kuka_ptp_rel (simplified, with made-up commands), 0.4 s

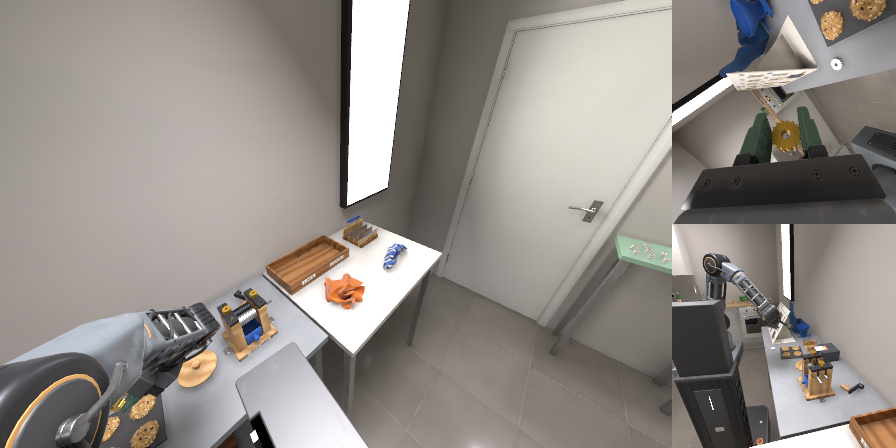R joints 115 10 126 57 75 151, 67 -348 262, 83 -16 -54, -45 38 -80, 33. Torso joints 577. Base. Head -130 29. Camera -119 96 772, -56 -67 -49, -77 64 0

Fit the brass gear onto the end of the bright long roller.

PTP_REL {A1 -0.06, A2 -0.09, A3 0.05, A4 0.01, A5 -0.04, A6 0.06}
GRIP(0.7)
SET_base({forward -120.7, left 6.1, turn_left -5.99})
